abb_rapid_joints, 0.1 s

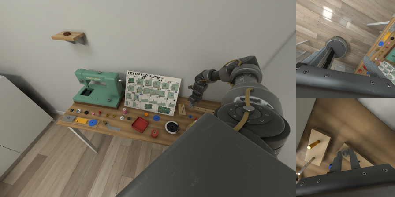R joints 68 77 -114 70 -46 9 -87, 335 -694 41, 0 0 -100, -8 -100 0, 22. L joints 151 40 -123 131 -69 40 -133, 380 280 482, 0 0 -100, 78 -62 0, 110. Torso joints 811. Base. Camera 112 -50 746, 53 -43 -73, -63 -78 0
T_ROB_R: MoveAbsJ [68.1,76.7,-113.6,70.3,-45.5,9.0,-86.7], vmax, fine, tool0;
T_ROB_R: g_MoveTo 22.0;
T_ROB_L: MoveAbsJ [150.8,40.2,-122.8,131.1,-68.5,39.7,-133.2], vmax, fine, tool0;
T_ROB_L: g_MoveTo 110.0;
Set_torso [810.8];
Set_base [0.0,0.0,0.0];

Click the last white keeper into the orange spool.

T_ROB_R: MoveAbsJ [68.0,76.7,-113.6,70.5,-45.5,8.9,-86.7], vmax, fine, tool0;
T_ROB_R: g_MoveTo 0.0;
Set_base [0.1,0.0,0.0];
